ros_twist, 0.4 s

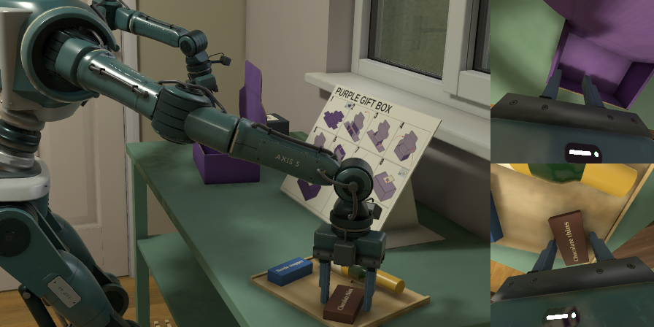R 430 -660 26, -1 -1 -100, 75 -66 0, 62. L 481 259 140, 25 0 -97, -1 -100 0, 40. Base. Camera -110 -1621 581, 33 90 -28, 94 -34 2

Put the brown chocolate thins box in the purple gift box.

right_twist: {linear: {x: 0.000, y: 0.000, z: 0.000}, angular: {x: 0.00, y: 0.00, z: 0.00}}
right_gripper: {position: 0.057}
left_twist: {linear: {x: 0.000, y: 0.000, z: 0.000}, angular: {x: 0.00, y: 0.00, z: 0.00}}
left_gripper: {position: 0.040}
cmd_vel: {linear: {x: 0.000, y: 0.000}, angular: {z: 0.000}}
